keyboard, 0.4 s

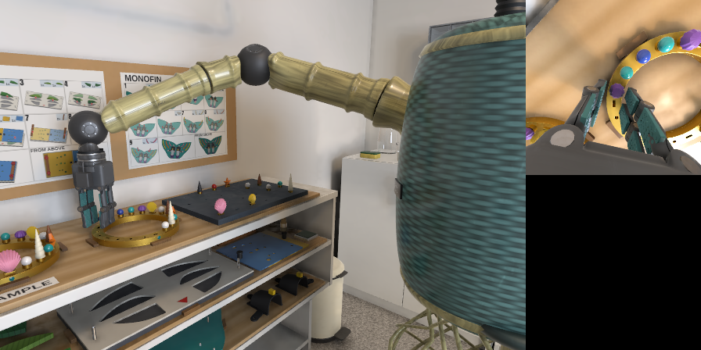R -425 293 822, 0 100 0, 99 0 -10, 34. Base. Camera 1162, 0 21 98, 100 0 0

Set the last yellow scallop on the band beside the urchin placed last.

> d3 r17 w2 q1
